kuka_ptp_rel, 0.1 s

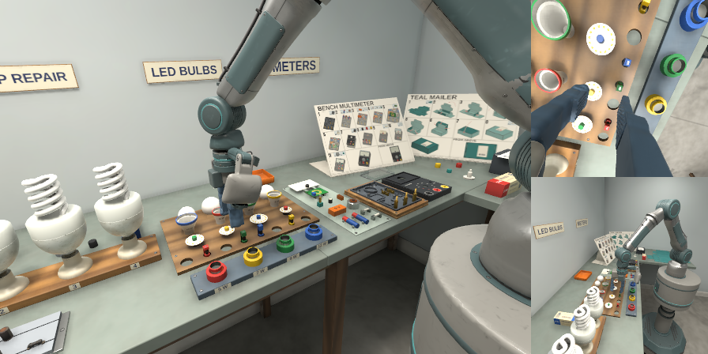R joints -36 34 103 1 43 -55, 465 322 67, -2 0 -100, -100 0 2, 48. Torso joints 136. Base. Camera -42 502 385, 82 -43 -37, -48 -87 -6

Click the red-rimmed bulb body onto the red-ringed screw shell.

PTP_REL {A1 1.12, A2 1.93, A3 -3.84, A4 -0.34, A5 1.60, A6 -0.88}
